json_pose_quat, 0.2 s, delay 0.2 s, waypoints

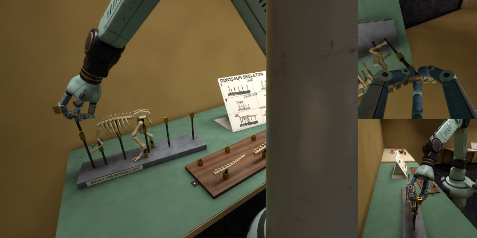R 520 379 242, 39 51 -76, 55 53 64, 12, tips 0 -14 145, 11 4 144, -15 9 146. Base. Camera -91 310 408, 82 -43 -39, -50 -86 -9
{"arm": {"position": [0.520, 0.379, 0.242], "rotation": [0.091, 0.351, 0.871, 0.332], "gripper": 0.012, "thumb": [0.000, -0.014, 0.145], "index": [0.011, 0.004, 0.144], "middle": [-0.015, 0.009, 0.146]}, "base": [0.000, 0.000, 0.000]}

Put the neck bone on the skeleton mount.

{"arm": {"position": [0.521, 0.381, 0.241], "rotation": [0.101, 0.366, 0.862, 0.335], "gripper": 0.000, "thumb": [0.000, -0.010, 0.143], "index": [0.004, 0.004, 0.141], "middle": [-0.005, 0.002, 0.140]}}
